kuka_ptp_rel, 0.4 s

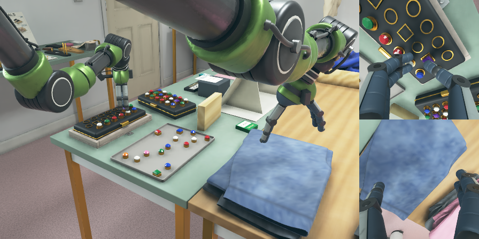R joints -13 58 31 25 -110 38, 721 -23 161, 19 6 -98, 91 -39 15, 126, tips 0 -75 146, 12 74 147, -12 74 147. L joints 36 24 79 -16 -71 -152, 534 574 78, -3 -7 -100, 45 89 -8, 19, tips 0 17 143, 12 -19 146, -12 -19 147. Torso joints 616. Camera 108 -409 503, 52 74 -42, 82 -57 -1

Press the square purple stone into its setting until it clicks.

R: PTP_REL {A1 0.04, A2 -0.29, A3 0.67, A4 0.07, A5 -0.34, A6 0.12}
L: PTP_REL {A1 -0.50, A2 0.61, A3 2.61, A4 0.01, A5 -3.20, A6 -0.42}
L: GRIP(26.7)
L: SET_thumb({thumb_x 0.0, thumb_y 2.5, thumb_z 1.5})
